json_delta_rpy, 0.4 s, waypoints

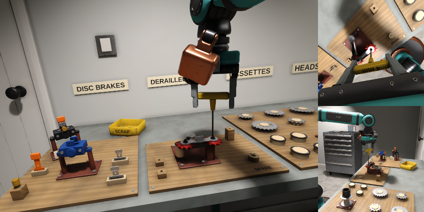R 515 -5 993, -1 1 -100, -68 -73 0, 75. Camera 175 264 1108, 91 -33 -26, -36 -93 -8

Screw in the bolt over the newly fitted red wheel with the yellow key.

{"arm": {"position": {"x": 0.0, "y": 0.0, "z": -6.1}, "rotation": {"roll": -0.2, "pitch": 0.1, "yaw": -26.0}, "grip": 0.59}}
